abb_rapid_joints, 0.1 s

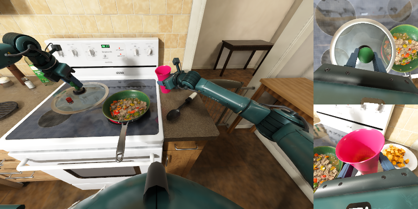R joints 67 29 -67 87 -143 39 20, 671 -44 1059, 79 47 -41, 58 -78 24, 69. L joints 99 64 -89 85 -91 74 6, 570 393 1090, 41 -9 -91, -26 -97 -2, 40. Torso joints 433. Base. Head 0 42. Camera 114 0 1368, 74 0 -67, 0 -100 0
T_ROB_R: MoveAbsJ [66.5,29.3,-67.3,87.1,-143.2,39.1,19.8], vmax, fine, tool0;
T_ROB_R: g_MoveTo 69.0;
T_ROB_L: MoveAbsJ [98.7,64.2,-89.2,85.0,-90.7,74.5,6.1], vmax, fine, tool0;
T_ROB_L: g_MoveTo 40.3;
Set_torso [433.4];
Set_base [0.0,0.0,0.0];
Set_head [-0.1,42.1];

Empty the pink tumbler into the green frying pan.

T_ROB_R: MoveAbsJ [69.0,26.6,-71.4,86.8,-145.1,38.6,16.2], vmax, fine, tool0;
T_ROB_R: g_MoveTo 64.1;
T_ROB_L: MoveAbsJ [99.0,64.4,-89.0,85.3,-90.7,74.7,6.3], vmax, fine, tool0;
T_ROB_L: g_MoveTo 33.8;
Set_base [-0.1,-0.1,0.0];
